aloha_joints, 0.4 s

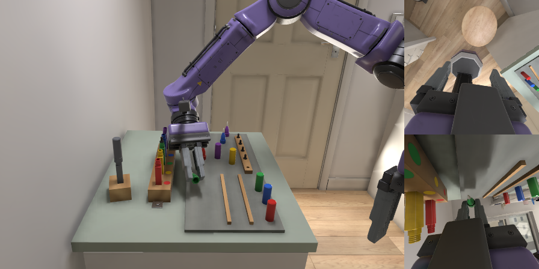R joints 134 45 -18 81 56 -78 67, 492 -438 58, 26 71 -65, -94 34 -1, 17. L joints 142 -4 40 91 -5 -69 67, 474 -7 165, 0 0 -100, 0 -100 0, 94. Torso joints 693. Camera 834 57 421, -54 -74 -40, -82 58 3
[2.484, -0.066, 0.692, 1.584, -0.086, -1.211, 1.168, 1.00, 2.335, 0.778, -0.318, 1.412, 0.978, -1.368, 1.172, 0.18, 0.693]

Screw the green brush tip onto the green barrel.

[2.487, -0.065, 0.692, 1.587, -0.087, -1.209, 1.168, 1.00, 2.306, 0.637, -0.309, 1.279, 0.845, -1.542, 1.216, 0.00, 0.693]
